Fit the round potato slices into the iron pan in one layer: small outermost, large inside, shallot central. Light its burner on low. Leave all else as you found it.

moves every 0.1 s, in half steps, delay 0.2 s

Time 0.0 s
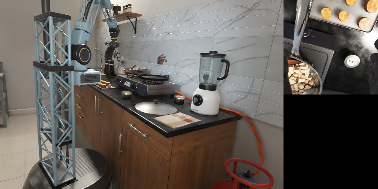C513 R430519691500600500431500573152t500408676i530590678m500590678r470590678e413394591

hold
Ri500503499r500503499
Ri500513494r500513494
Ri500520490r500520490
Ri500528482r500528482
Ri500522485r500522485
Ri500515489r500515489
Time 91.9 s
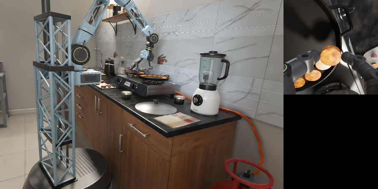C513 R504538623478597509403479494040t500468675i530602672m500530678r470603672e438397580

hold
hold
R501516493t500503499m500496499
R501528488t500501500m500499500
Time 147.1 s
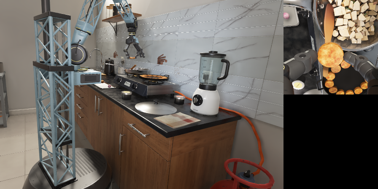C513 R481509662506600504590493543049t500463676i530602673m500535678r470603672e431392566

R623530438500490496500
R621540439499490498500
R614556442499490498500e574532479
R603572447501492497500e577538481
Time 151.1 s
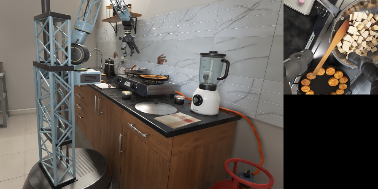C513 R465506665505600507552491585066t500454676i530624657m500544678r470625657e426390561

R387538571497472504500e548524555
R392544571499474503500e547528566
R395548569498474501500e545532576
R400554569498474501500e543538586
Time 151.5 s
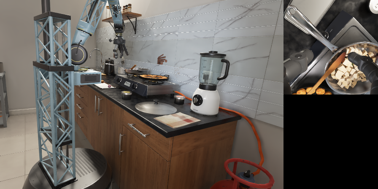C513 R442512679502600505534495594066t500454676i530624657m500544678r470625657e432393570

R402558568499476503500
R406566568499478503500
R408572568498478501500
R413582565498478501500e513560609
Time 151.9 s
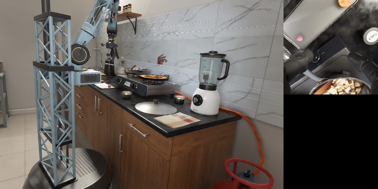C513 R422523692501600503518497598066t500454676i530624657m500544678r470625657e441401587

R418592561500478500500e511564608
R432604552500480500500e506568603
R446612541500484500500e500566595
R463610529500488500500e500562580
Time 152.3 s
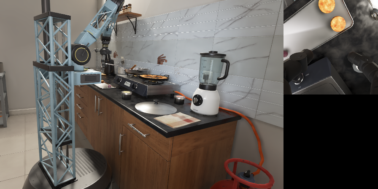C513 R405540705500600501503499600067t500454676i530624657m500544678r470625657e444413609

R480598518503490501500e502552561
R491578509503494501500e503540543
R497558504
R500534500
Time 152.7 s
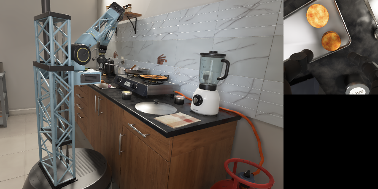C513 R398561711500600500494500600067t500454676i530624657m500544678r470625657e444425626

R502514499
R502502499
hold
hold
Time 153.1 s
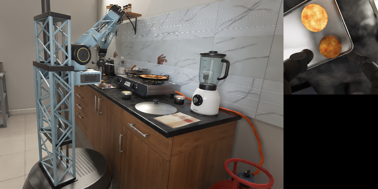C513 R398567711500600501494499600067t500454676i530624657m500544678r470625657e444429631

R497520499t500504500m500496500
R495538498t500507500m500493500
R493548499t500510500m500490500
R496536502t500502500m500498500
R499522498t500505499i500495504m500493499r500497503
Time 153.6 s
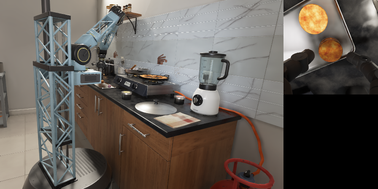C513 R397571711500600501494499600061t500456676i530624657m500541678r470625657e444431632

Rt500502500i500501500m500498500r500500499
Rt500501500i500501499m500499500r500500499
Rt500503499i500501500m500496499r500499500
Rt500504499i500494505m500493498r500495504
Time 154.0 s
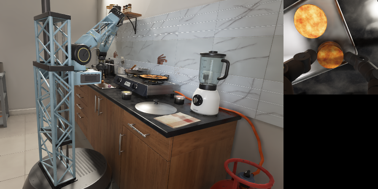C513 R397576711500600501494499600051t500462676i530623659m500536678r470623659e443433635

Rt500505499i500493506
Ri500492506r500494505
R502484499i500492506m500494499r500493505
R504456498i500492506r500492505e506482480
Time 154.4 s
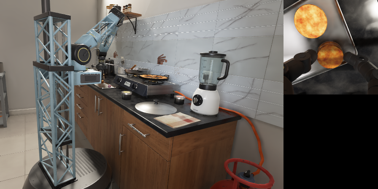C513 R397576711500600501494499600049t500462675i530619662m500535677r470619661e443433635

R512418497i500492505r500493505e511464457
R523388492i500493505r500495504e512448437
R542374485e514438421
R559376479502500499500i500495503r500494504e518438412
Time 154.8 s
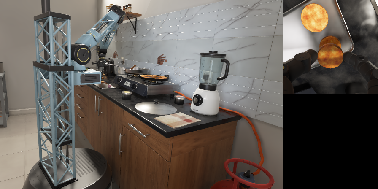C513 R398566711500600501494498600049t500463675i530609669m500534677r470611667e444430631

R578386472503500501500i500498501r500493504
R593398467
R605412460501500502500i500499500
R613424458
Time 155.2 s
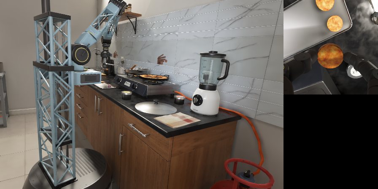C513 R411542706500600503494497600049t500463675i530604672m500534677r470605671e447417613

R617434454502500499500e524468409
R620440450502500499500e522474410
R621448443502500499500e521478413
R622456440502500499500
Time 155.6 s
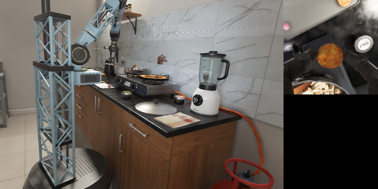C513 R432527698500600505493495600049t500463675i530603672m500534677r470603672e451409594

R621464439503500501500
R622472434
R622480430502502499500e518496425
R621488428502500499500
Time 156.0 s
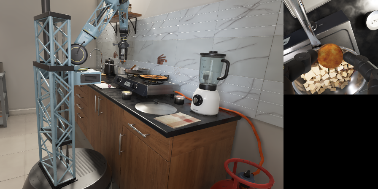C513 R457519686499600507493492599049t500463675i530603672m500534677r470603672e455405577

R620494426502500499500
R619500424502500499500
R618506422502502499500e526510437
R617512421502500499500
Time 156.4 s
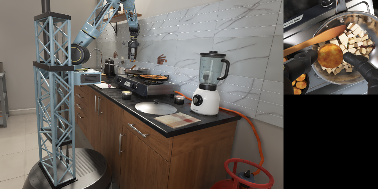C513 R478516673499600509493491599049t500463675i530603672m500534677r470603672e459404562

R617518419503500501500
R613522420502500499500
R612526419502502499500e536526445
R612528419502500499500e539532446
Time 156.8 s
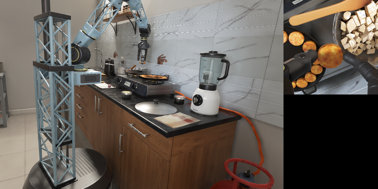C513 R504519656498599511493488599048t500463675i530603672m500534677r470603672e464407550

R609534418502500499500e542536447
R603542423e540538454
R587552437e540540463
R567558451502500499500
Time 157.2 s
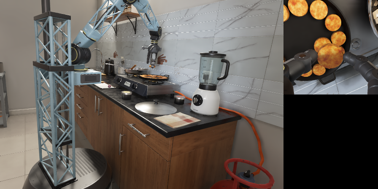C513 R526525639498599513493487599048t500463675i530603672m500534677r470603672e472413539

R544556466
R523546483
R508530494
R500514500
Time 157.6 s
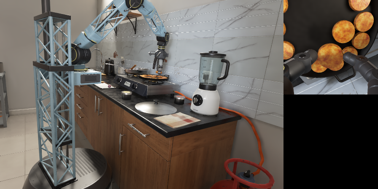C513 R538536630498599514493486599048t500463675i530603672m500534677r470603672e480422533

R499502498
hold
hold
R498514501t500503500m500496500
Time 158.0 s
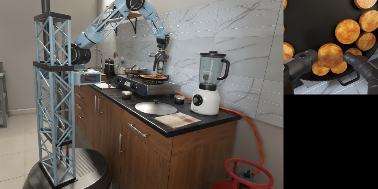C513 R539539630499599514493486599048t500463675i530603672m500534677r470603672e482423533

R496526500t500501500m500499500
R496526500t500499500m500501500
hold
Rt500499500
Rt500499500m500501500
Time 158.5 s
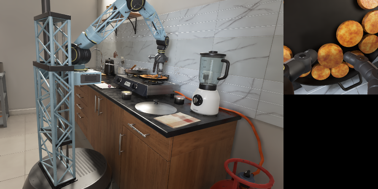C513 R539543630499599514493486599050t500462676i530603672m500535678r470603672e483424533

Rt500496500m500503500
Rt500494500i500508495m500506500r500508495
Ri500514491m500506500r500513492
Rt500499500i500515490m500501500r500514491
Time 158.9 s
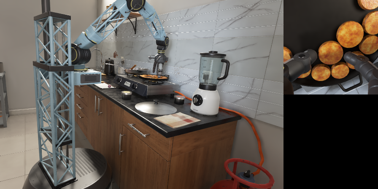C513 R538543630499599514493486599053t500461676i530603672m500537678r470603672e483424533

R496482500t500498500i500512491m500502500r500512491
R489454501t500497500i500509493m500503500r500510493
R468424506499498498500r500507494e459462493
R441408510499494498500i500504497
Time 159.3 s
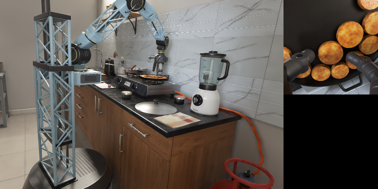C513 R538542630499599514493486599061t500457676i530618662m500541678r470617663e482423533

R411410518498488501500r500502498
R395420521498486501500
R381438525498484501500e430448502
R377448525498484501500e432452501
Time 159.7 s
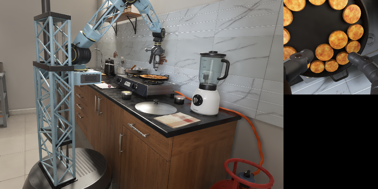C513 R527526632499599514489486599066t500454676i530625657m500544678r470624657e471414532

R371458527496482502500e436458506
R370464530496480502500
R368472533496478502500
R368474533498478501500
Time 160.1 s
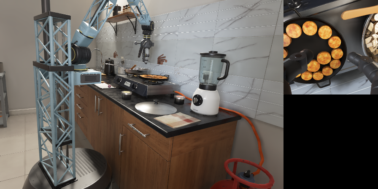C513 R503515637498599512478488597066t500454676i530625657m500544678r470624657e456403533

R369480537498478501500
R368484540498478501500e466484516
R368490544499476503500e477488522
R369494546499476503500e480490529
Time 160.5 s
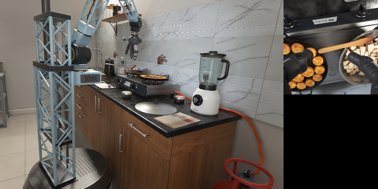C513 R477510643498600509464491593066t500454676i530624657m500544678r470624657e443396536

R371498550498476501500e484490541
R371502554497476499500e485492549
R382504551498478501500e490494553
R400508545498480501500e479492554
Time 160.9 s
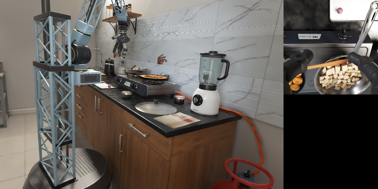C513 R451509652497600507450492586066t500454676i530624657m500544678r470624657e438393542

R415510540498482501500e475494551
R421510539498484501500e487498548
R426512539500486500500e523510544
R431514537501486502500e557522546
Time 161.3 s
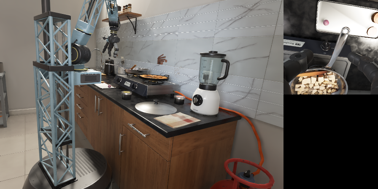C513 R431510661497600504438495578066t500454676i530624657m500544678r470624657e433392553

R433516536501486502500e573534552
R434518538500488500500e575540562
R430520539499488498500e574548573
R431522541500486500500e572552583
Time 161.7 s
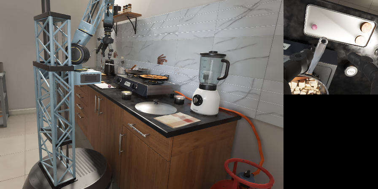C513 R417513668496600504430495572066t500454676i530624657m500544678r470624657e441395563

R432528543500486500500e560556591
R433534545500486500500e533544593
R434538547500486500500e503534591
R437542549500486500500e489530589
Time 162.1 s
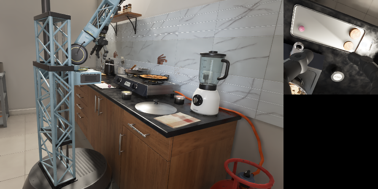C513 R403517676497600502424496565066t500454676i530624657m500544678r470624657e454405579

R444554551500488500500e488536592
R451564556500488500500e490544595
R457582558501486497500e492554601
R463602557501484497500
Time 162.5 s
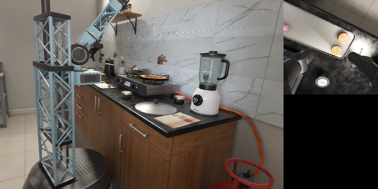C513 R391526686498600501418498558066t500454676i530624657m500544678r470624657e454412598

R472618549502484499500
R482620537502486499500e497568583
R491610522502490499500
R497594512502494499500
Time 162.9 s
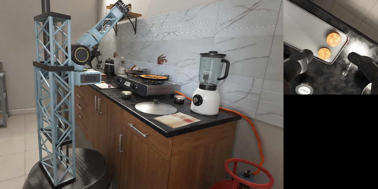C513 R383545697499600500413499549066t500454676i530624657m500544678r470624657e452425620

R501570506503496501500
R500548500
R502526499
hold
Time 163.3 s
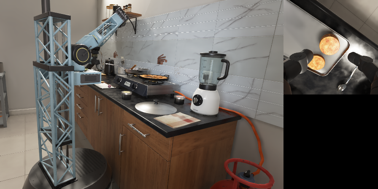C513 R381564701499600500410499544066t500454676i530624657m500544678r470624657e452435631

hold
hold
hold
R501520497t500503500m500497500e502512510
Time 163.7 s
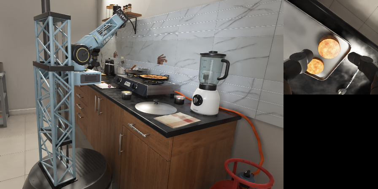C513 R381567701499600500410499544066t500454676i530624657m500544678r470624657e452436632

R501538497t500506500m500494500e504522518
R501546497t500510500m500490500e501526522
R500536500t500501500m500499500
R499522498t500504499i500498502m500494499r500497503
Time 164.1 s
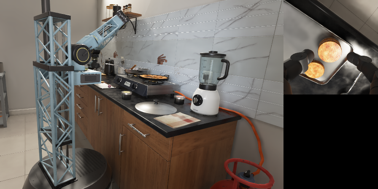C513 R382572701499600500410499544060t500457676i530624657m500540678r470624657e452439634

Rt500502500i500500499m500499500r500501500
Rt500505500m500496500
Rt500499501i500501499m500501501
Rt500501500i500502498m500495500r500498502
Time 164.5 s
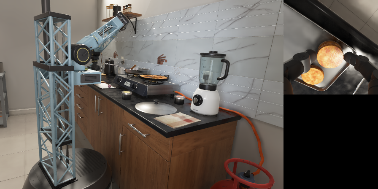C513 R382576700499600500410499544052t500461675i530623659m500536677r470624657e452441636

Rt500502499i500499501m500493498r500494505
Rt500505499i500496504m500492499r500492507
R502484499i500495504r500492506
R502456499i500495504m500495499r500492506
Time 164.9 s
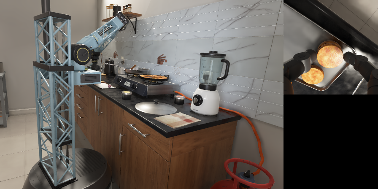C513 R382576700499600500410499544050t500461676i530620662m500534678r470622660e452441636

R504418494500504500500t500505499i500495504m500494499e504456461
R507388486500510500500r500492505e505440440
R510370475501516502500e505426420
R516366464501520502500i500499500r500494504e503420408
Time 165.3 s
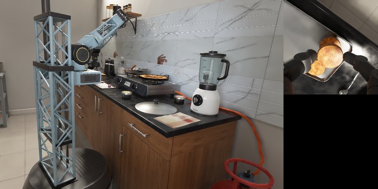C513 R382566700499600501411499546049t500462676i530614666m500534678r470613666e452436632

R524374451499522503500r500494503e502420400
R529390440499524503500e500426392
R534406436499522503500e499434390
R538426436498520501500e498444397
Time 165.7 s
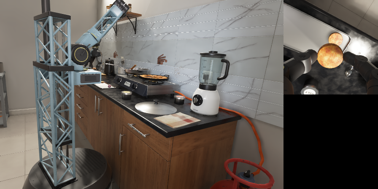C513 R386540692498600502418497557048t500462676i530608670m500534678r470605671e453421614

R540442439498520501500e497452404
R541452441498518501500
R541458446499518503500e482458409
R544466453501516502500
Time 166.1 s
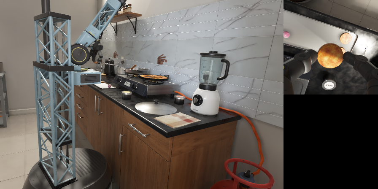C513 R393527680497600503427496568048t500462676i530606671m500534678r470603672e452408593

R546472456500516500500
R547472458500516500500
R553474457498516501500e522498434
R559476461499518503500e560520439
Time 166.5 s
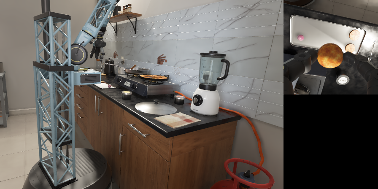C513 R401520670497600504435495576048t500462676i530606671m500534678r470603672e448401575

R566480462501518502500e583536441
R571480462501520502500e577538437
R581480460500522500500e551528430
R592482461500526500500e527516421
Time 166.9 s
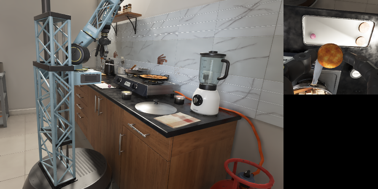C513 R413515662496600506445493583048t500462676i530606671m500534678r470603672e457403561

R607482459500528500500e513508414
R620484459503530501500e508510414
R630484461503532501500e506510418
R631488463502534499500e496506431
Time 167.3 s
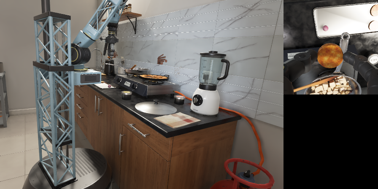C513 R432511654497600507461492592048t500462676i530606671m500534678r470603672e465408546

R630490466502534499500e481496445
R632492467502532499500
R634494466502532499500
R636498465502530499500
